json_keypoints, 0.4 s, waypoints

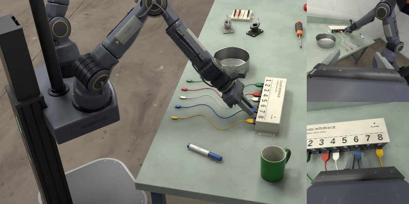R 548 -519 28, 47 -47 -75, -71 -71 0, 19. L 461 84 275, -11 -94 -31, -96 2 28, 110. Camera -383 -1727 1242, 32 73 -60, 88 -47 -9
{"right": {"points": [491.8, -462.9, 117.9, 561.6, -505.6, 28.0, 534.1, -533.2, 28.2]}, "left": {"points": [474.3, 197.3, 312.3, 398.2, 85.6, 293.7, 522.8, 82.5, 256.9]}}

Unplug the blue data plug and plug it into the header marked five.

{"right": {"points": [489.4, -439.2, 118.4, 552.2, -488.4, 28.2, 537.8, -502.8, 28.3]}, "left": {"points": [472.8, 198.9, 312.6, 396.7, 87.1, 294.0, 521.4, 84.0, 257.3]}}
